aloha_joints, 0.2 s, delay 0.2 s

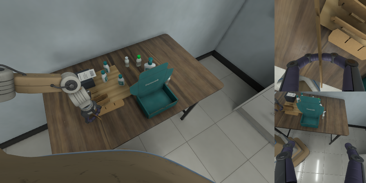R joints 41 131 -60 140 -16 21 168, 271 -391 443, 52 44 -73, 69 -72 6, 126, tips 0 -74 146, 0 74 147. L joints 52 43 -94 90 -59 -27 -68, 295 302 69, -1 -1 -100, 94 -33 -1, 0, tips 0 10 129, 0 -5 130. Torso joints 665. Base. Head 12 57. Camera 82 13 761, 53 11 -84, 20 -98 0
[0.906, 0.743, -1.634, 1.578, -1.021, -0.467, -1.193, 0.00, 0.000, 0.010, 0.129, 0.000, -0.005, 0.130, 0.707, 2.284, -1.045, 2.438, -0.285, 0.372, 2.934, 1.00, 0.000, -0.074, 0.146, 0.000, 0.074, 0.147, 0.665, 0.000, 0.000, 0.000, 0.201, 0.999]

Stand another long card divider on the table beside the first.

[0.885, 0.569, -1.542, 1.510, -1.151, -0.517, -0.735, 0.00, 0.000, 0.006, 0.127, 0.000, 0.002, 0.126, 0.708, 2.284, -1.046, 2.439, -0.284, 0.373, 2.933, 1.00, 0.000, -0.074, 0.146, 0.000, 0.074, 0.147, 0.665, 0.000, 0.000, 0.000, 0.200, 0.999]
